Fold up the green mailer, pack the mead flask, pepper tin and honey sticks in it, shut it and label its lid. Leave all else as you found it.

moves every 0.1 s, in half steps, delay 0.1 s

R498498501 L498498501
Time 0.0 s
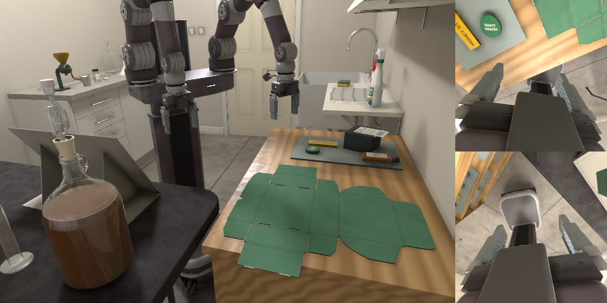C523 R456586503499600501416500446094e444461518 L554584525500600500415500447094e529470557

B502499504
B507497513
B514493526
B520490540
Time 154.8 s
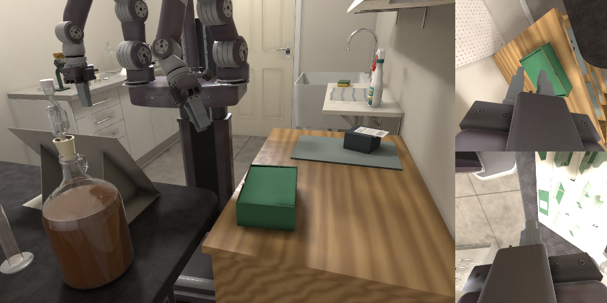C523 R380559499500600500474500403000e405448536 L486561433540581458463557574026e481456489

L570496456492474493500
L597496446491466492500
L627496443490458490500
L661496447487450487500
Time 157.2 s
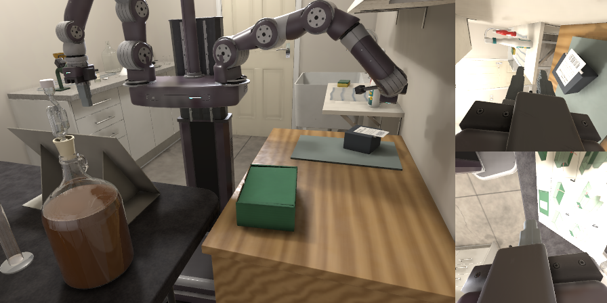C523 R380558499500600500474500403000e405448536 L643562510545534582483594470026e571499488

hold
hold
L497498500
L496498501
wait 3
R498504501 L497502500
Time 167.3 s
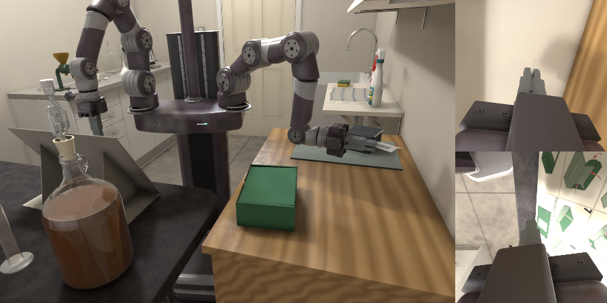C523 R386585494500600500487500401000e406475534 L607587449582500442500600500004e556519486

L472498451500508500500 B495498520
L470498448500510500500 B494498521
L469496446500510500500 B494498521
L467496447500510500500 B494497521
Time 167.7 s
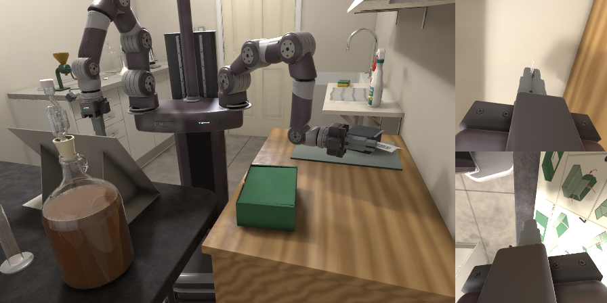C523 R390585492500600500494500400000e407475533 L607587449582500442500600500004e554519489

L466498446500510500500 B494497522
L465498441500510500500 B494497523
L465498441500510500500 B494498524
L465498441500510500500 B494498524
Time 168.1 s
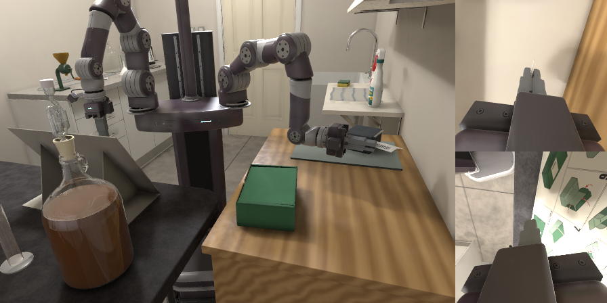C523 R393585490500600500500500400000e408475532 L606587449582500442500600500004e551520492

L465498441500510500500 B494497524
L463498438500512500500 B493497524
L461496439500512500500 B493497525
L462496441500510500500 B493497525
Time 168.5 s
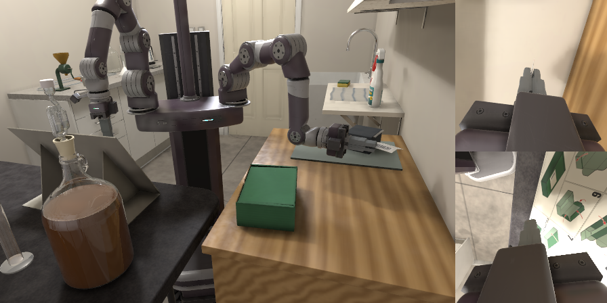C523 R398585488500600500507500400000e409475532 L606587448581500442500600500004e549521496

L463498438500510500500 B494497525
L464498437500512500500 B494497524
L465498438500512500500 B493497524
L464498440500510500500 B493497525
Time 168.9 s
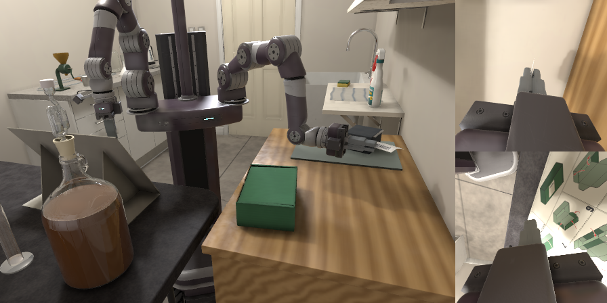C523 R402585487499600500515500401000e410475531 L606587448581500442500600500004e546522501

L462496441500510500500 B494497525
L464496440500510500500 B494497524
L464500440500510500500 B493498523
L465498441500512500500 B493498523
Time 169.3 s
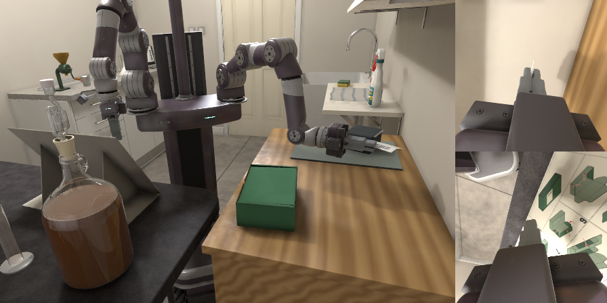C523 R406585485500600500522500402000e411475530 L606587448582500442500600500004e544524505

L466496446498512501500 B494497523
L466498446500510500500 B494497523
L466498443500508500500 B494498522
L469498446500508500500 B495498521
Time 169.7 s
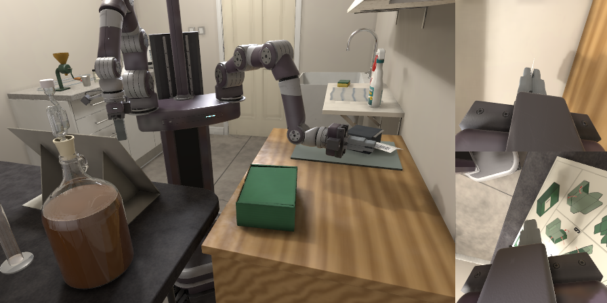C523 R410585485500600500529500404000e412475529 L606587448581500442500600500004e541526509

L468498449500510500500 B495497521
L469498450500510500500 B494497520
L469498453500508500500 B494498519
L472496456500508500500 B495498518
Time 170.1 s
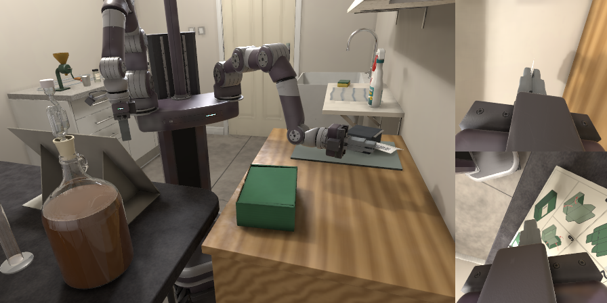C523 R414585484500600500535500406000e413475529 L605587448581500442500600500004e539529513

L476496458500508500500 B496498518
L476500458500508500500 B496498517
L477500460500508500500 B496498516
L478496464500506500500 B496498515
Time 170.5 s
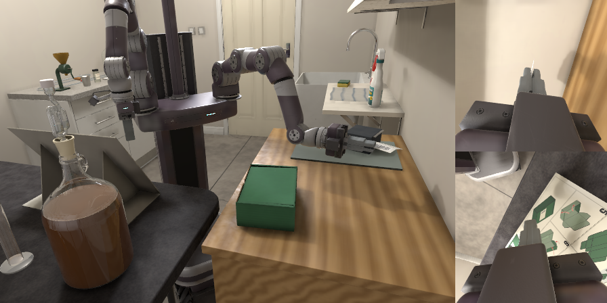C523 R417585484500600500540500408000e414475528 L606587448581500441500600500004e538531516

L478496469500506500500 B496499514
L480496470500506500500 B497499512
L484498472500506500500 B497499511
L486500475 B497499510
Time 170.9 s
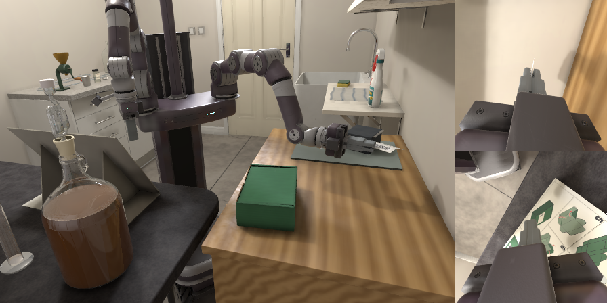C523 R420585484500600500543500410000e415475528 L605586448581500441500600500004e536533519

L486498478500504500500 B497499510
L487496483 B498499508
L489498486500504500500 B498499507
L492498486 B499499506
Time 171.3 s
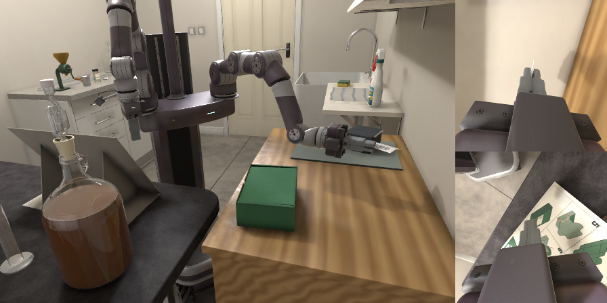C523 R422585484500600500546500411000e415475528 L605586448581500441500600500004e535534520

L494498489 B499499505
L495498494 B499500503
L496498498
L502496506
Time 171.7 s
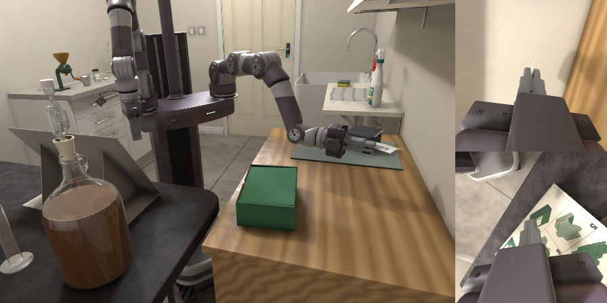C523 R422586484500600500547500412000e415475528 L605587448581500442500600500004e535535521

L510498513498498501500 B500500501
L504498509 B501499503
L496498501500500500500 B502499504
L488498494502502499500 B502500506
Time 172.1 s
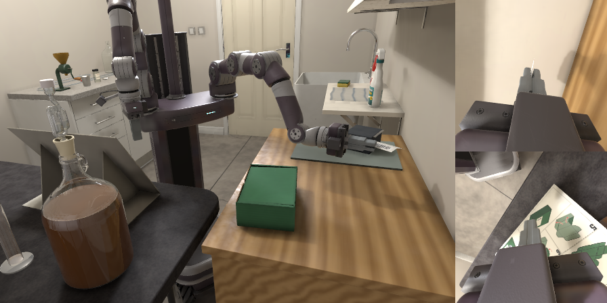C523 R423585483500600500548500412000e416475527 L607586450582500443500600500004e536535522

L483498491500504500500 B503500507
L481498489 B504499509
L479498486500504500500 B504499510
L474498482500506500500 B505499512
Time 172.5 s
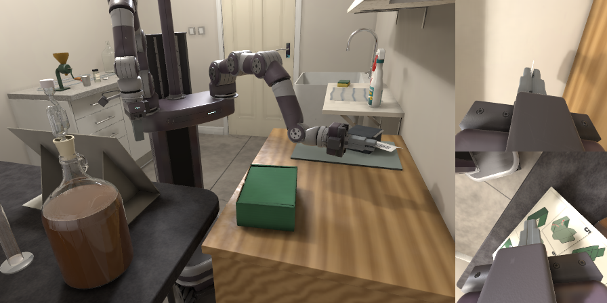C523 R426585482500600500550500413000e418475525 L607587450582500443500600500004e536535521

L471496482499506498500 B505499513
L470498480500506500500 B506498515
L467498480500506500500 B506498516
L463498478500508500500 B507499517
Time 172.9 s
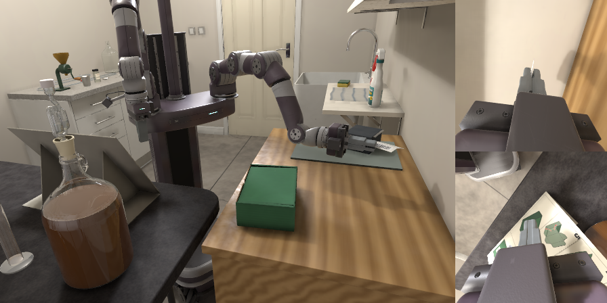C523 R430585478500600500553500415000e421475521 L607586450582500443500600500004e536534521

L461498475500508500500 B507499518
L461498475500508500500 B508498519
L458498472500508500500 B508498520
L455498471500510500500 B509498521
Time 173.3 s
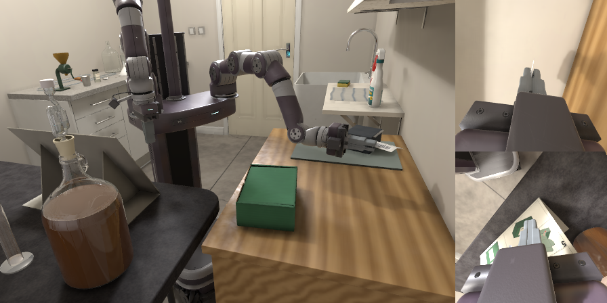C523 R437585474500600500558500419000e425475517 L607587450582500443500600500004e536534521

L454498470500510500500 B509498522
L454498470500510500500 B509498523
L451498469499510498500 B509498523
L451496469499510498500 B510498524
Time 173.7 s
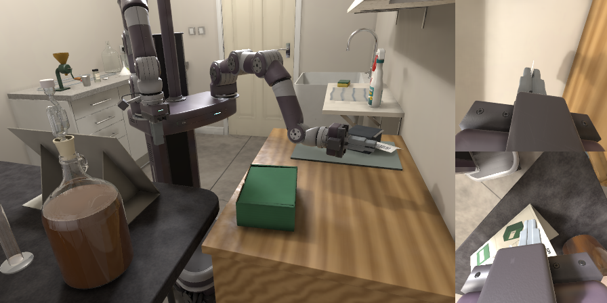C523 R446585470500600500563500423000e431475512 L607587449582500442500600500004e536534520

L450498468500510500500 B510498524
L452498467500510500500 B510498524
L450498468500510500500 B510498524
L450498468500510500500 B510498524
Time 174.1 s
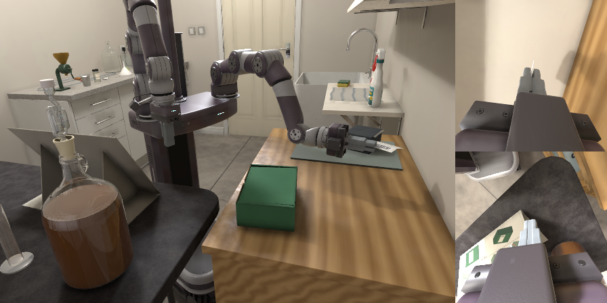C523 R455586466500600500569500428000e437475506 L607586449582500442500600500004e537533520

L450498468500510500500 B510498524
L450498468500510500500 B509498524
L451498469500510500500 B509498524
L451498469500510500500 B509498524
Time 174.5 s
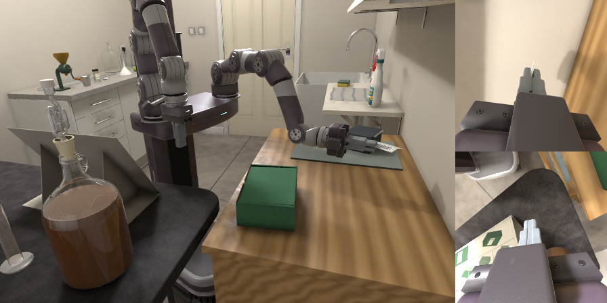C523 R465586463500600500574500433000e444475502 L607587449582500442500600500004e537533519

L451498469500510500500 B509498523
L455498471500508500500 B509498522
L457496473498508501500 B509498521
L458496472498510501500 B509498520
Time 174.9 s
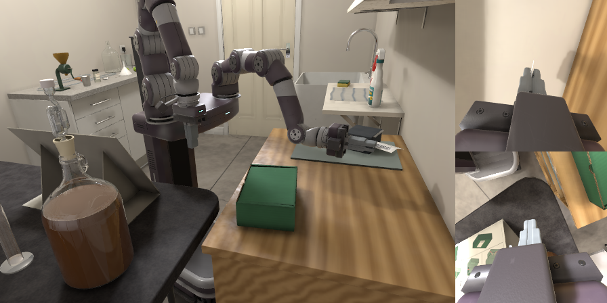C523 R474585461500600500579500438000e450475498 L607587449582500443500600500004e537532519

L461498475500508500500 B508499519
L462498476500508500500 B507499518
L464498480499508498500 B507498517
L467498480499506498500 B506498516
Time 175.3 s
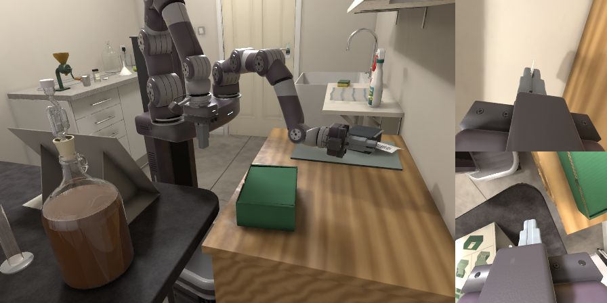C523 R482586459500600500582500443000e456475495 L607586449582500442500600500004e538532519

L470498480500506500500 B506499515
L472498483500506500500 B505499513
L476498485500506500500 B505499512
L479498489 B504499510
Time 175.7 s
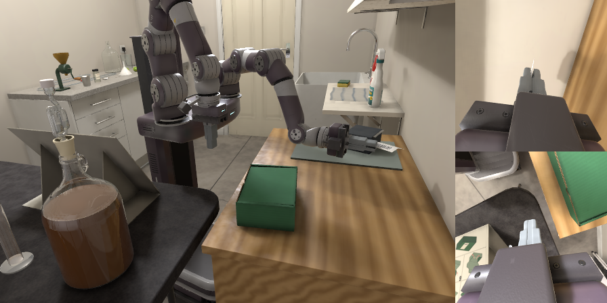C523 R488586458500600500584500446000e460475493 L607587449582500442500600500004e538532518

L483498491500502500500 B504499509
L484498492500504500500 B503499507
L488498494 B502500505
L492498499 B501500504
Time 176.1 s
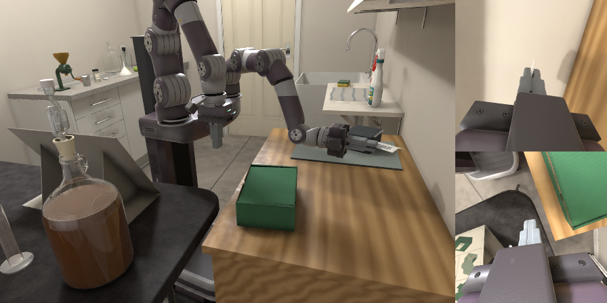C523 R491586458500600500586500449000e462475492 L607587449581500442500600500004e538532518

L496496501
hold
L498498501
hold
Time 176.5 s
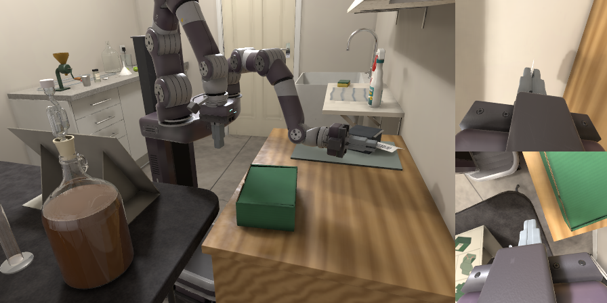C523 R492585458500600500586500449000e463475492 L607586449582500442500600500004e538532518

hold
R516502488500496500500 L479498499498508504500
R535508473500494500500e536508462 L455496494497516510500
R553514457500490500500e550512447 L435496487497522515500e491480502
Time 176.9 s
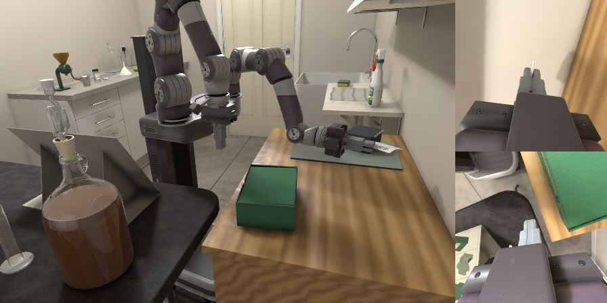C523 R495586455499600500587501451000e466476488 L602586448578502438497600499004e537529519

R566518445499488498500e533508467 L418496485496528518500e479460506
R572520440499488498500e557530443 L408494485496532521500e486472505
R572518440500486500500e538514461 L406494486496532521500e479460506
R572518440499486498500 L405494487496532521500
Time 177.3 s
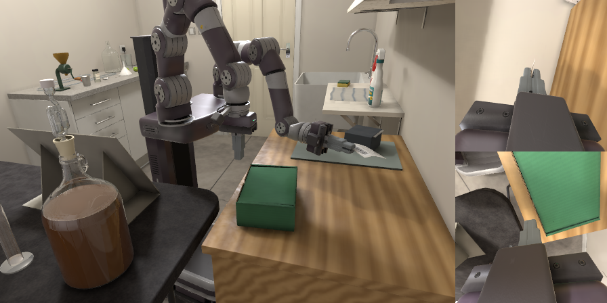C523 R510591442500600500591501460000e478482476 L584586444562510422482598498004e532521520

R572520440499486498500 L401496490495532519500
R574518438499486498500 L400494491495534519500
R571518441499488498500e553542451 L400496494495534519500e491488504
R564514449497488500500 L398496498495534519500
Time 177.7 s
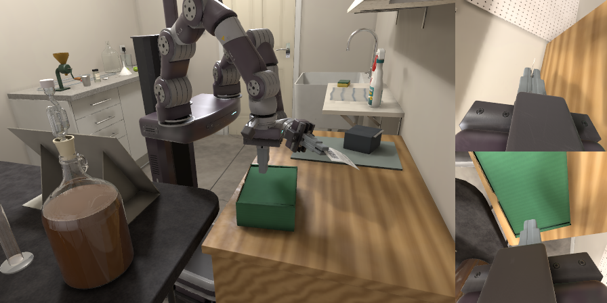C523 R526595428499600501595501469000e490492465 L562586442540514410468595501004e527515521

R556512455496490498500 L396494499496532521500
R543510464498492497500 L394496503496532521500
R533506474499494498500 L395496505495532519500
R517502487499496498500 L404494506495530516500
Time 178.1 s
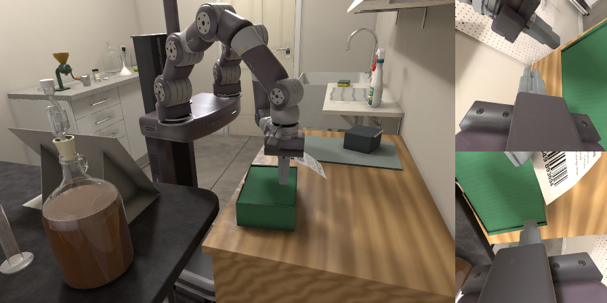C523 R536598420499600501597501475000e497500460 L540585442516516403455589507004e522512521

L416496506497528515500
L435496507497522512500
L452496507497516510500
L472496503
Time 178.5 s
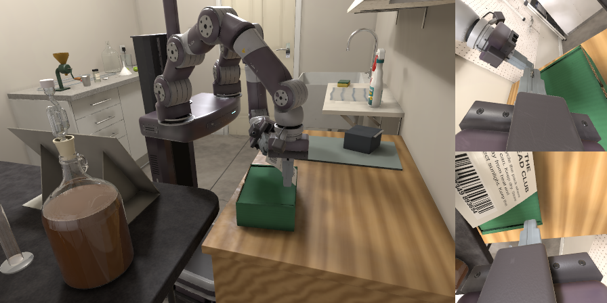C523 R536598419500600500597500476000e497500459 L526585443499514401448585513004e520511521

hold
hold
hold
hold
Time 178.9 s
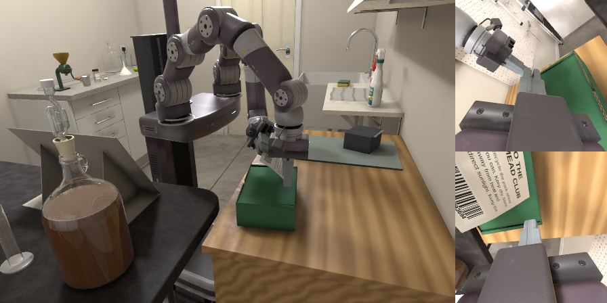C523 R536598419500600500597500476000e497500459 L524585443498514401448584513004e519511521

hold
L500498507
hold
hold
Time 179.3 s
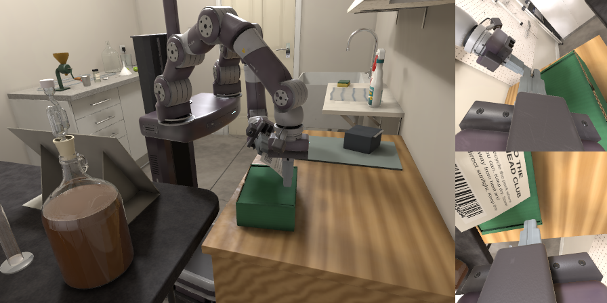C523 R536598419500600500597500476000e497500459 L525585444498514401448584513004e520511521

hold
R505500519500500503500 L498508501
R509502538502500506500 L498520501
R513506553503500510500 L497530502
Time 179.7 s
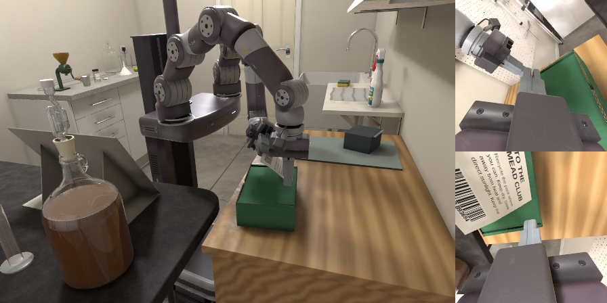C523 R538599424497600501597503476000e498500461 L524588443498514401448585513004e520513520

R516508563503500513500 L492534503
R513516566503500510500 L488534504
R505522559503500510500 L484530505
R492528539 L484524505
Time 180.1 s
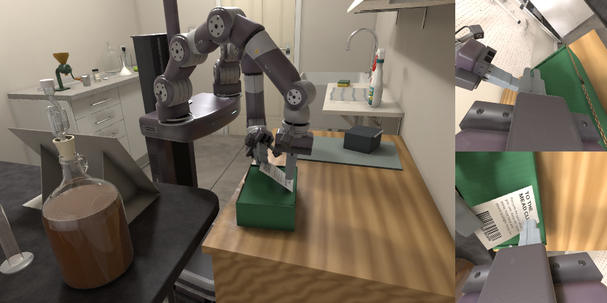C523 R540603436489599502596511476000e503501466 L522595444498514401448584513004e519520517

R483532518 L488518507
R486534505 L494510505
R494532502
R500518503
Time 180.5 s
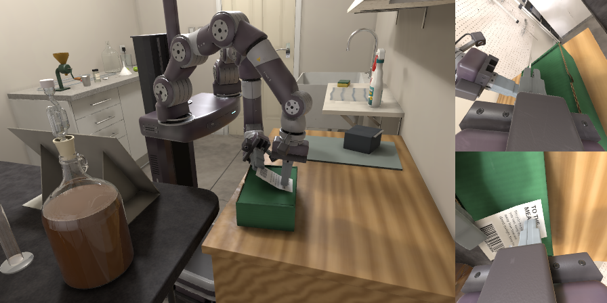C523 R537610438488599503596513476000e505504466 L521598444498514401448584513004e518523516

hold
hold
L497494502497500500514
hold
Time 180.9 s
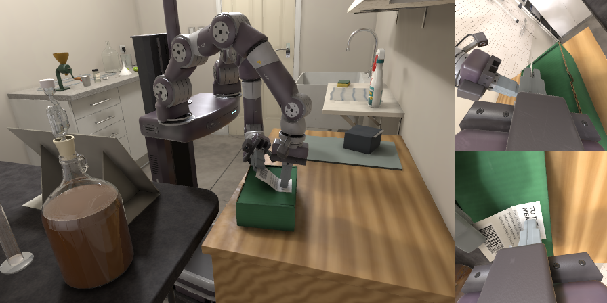C523 R537610438488599503596512476000e505504466 L521598444498514401448585513017e518523516

L498496504500500500500
hold
R501502502 L497494512
L498490530
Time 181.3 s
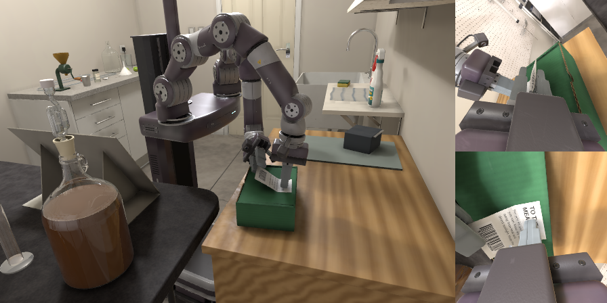C523 R537610438488599503596512476000e505504466 L521598445498514401448585513018e518523516

L502486549
L503482566
R500496503500500497500 L502472572
R497486502498500494500 L502462574
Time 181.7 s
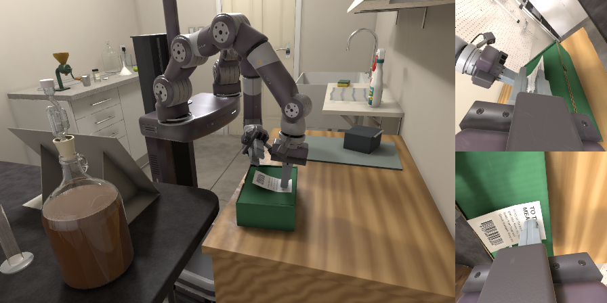C523 R537610438489599503596512476000e505504465 L521594458498514401448584513018e520518520

R482480506497500490500 L501456570
R463486514496500488500 L499458561
R461500512497500490500 L498464550
R475518507497500490500 L501472537
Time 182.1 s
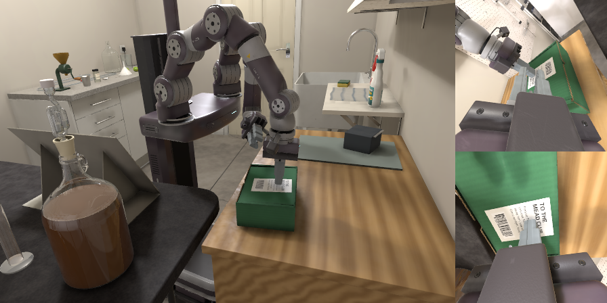C523 R532608439497600500597503476000e499498467 L521586471498514401448584513018e523509527

R490522503 L503482523
R498510501500500497500
R498498501
R496486501 L498498501
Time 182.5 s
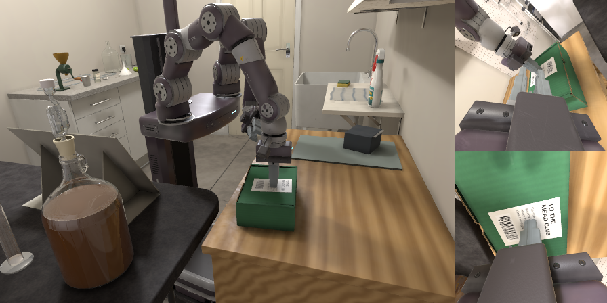C523 R530611440500600500597500476000e498498467 L522584474498514401448584513018e524507529

R484480505
R464484512
R463500514
R478518507
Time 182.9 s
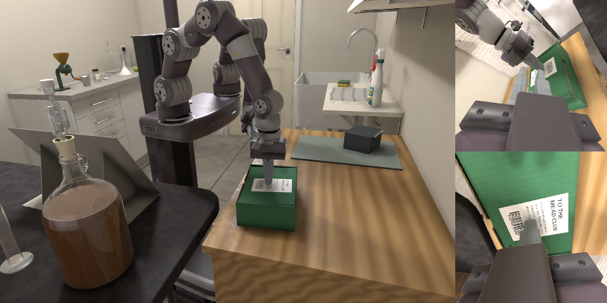C523 R525609441500600500597500476000e494495468 L521583474498514401448585513018e524507529

R491522502
R498512501
R497498502
R495486504
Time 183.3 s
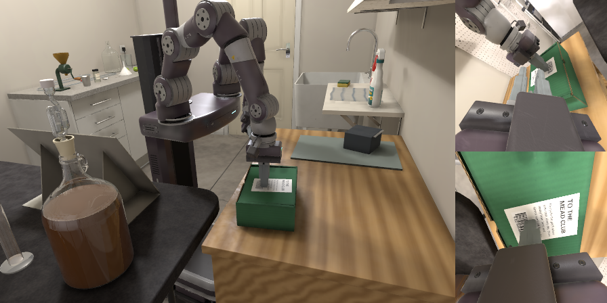C523 R523611441500600500597500476000e494496467 L521583474498514401448584513018e524507529

R482482506
R463486511
R461500512
R476516508
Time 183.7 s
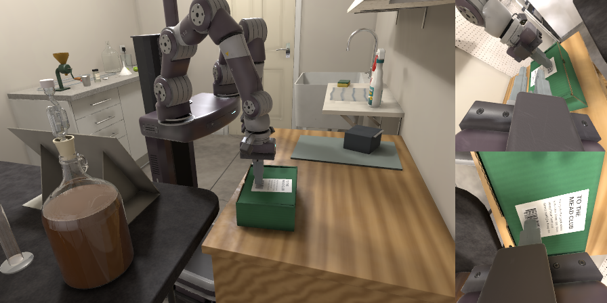C523 R517609443500600500597500476000e490493468 L521583474498514401448585513018e524507529

R491522504
hold
hold
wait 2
R498484501498500501540
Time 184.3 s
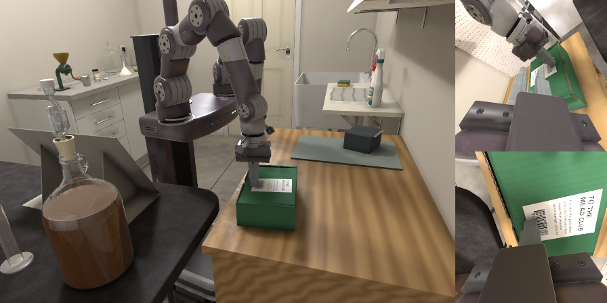C523 R516611443500600500597500476000e491494468 L521583474498514401448585513018e524507529

R499460498
R505436484
R507426467
R513432447
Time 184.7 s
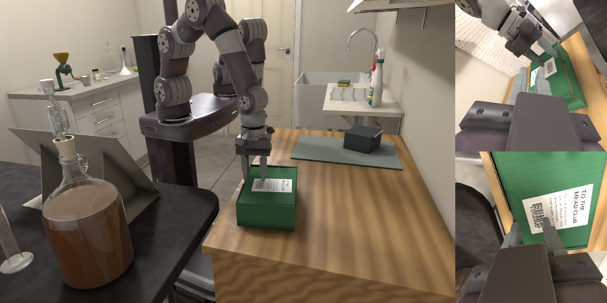C523 R517601440500600500597500476040e486488470 L521583474498514401448584513018e524507529

R517442437
R517452437
R515458443
R510466457
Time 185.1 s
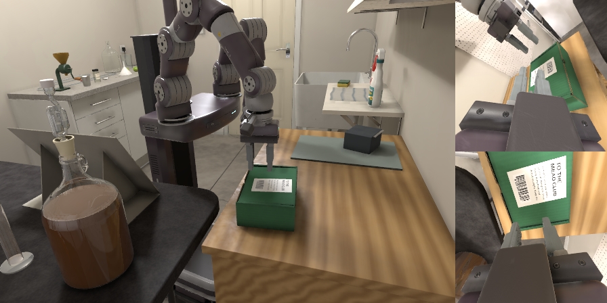C523 R521590427500600500597500476040e485488466 L522583474498514401448584513018e524507529

R507476472
R505488486
R502494496
hold
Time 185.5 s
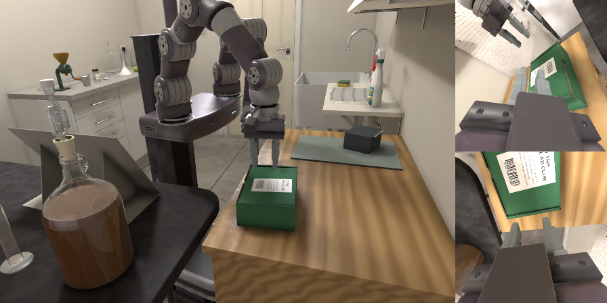C523 R522586421500600500597500476040e486488465 L521583474498514401448584513018e524507529

hold
hold
hold
hold
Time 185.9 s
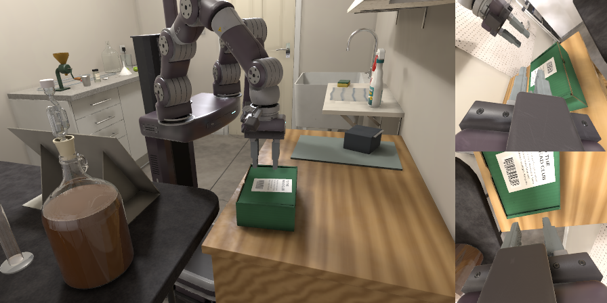C523 R522586421500600500597500476040e486488465 L521583474498514401448584513018e524507529

hold
hold
hold
hold
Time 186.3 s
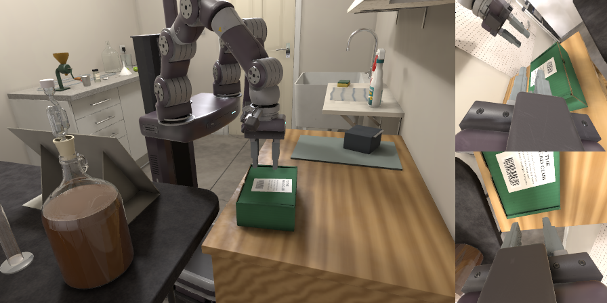C523 R522586421500600500597500476040e486488465 L521583474498514401448584513018e524507529

done
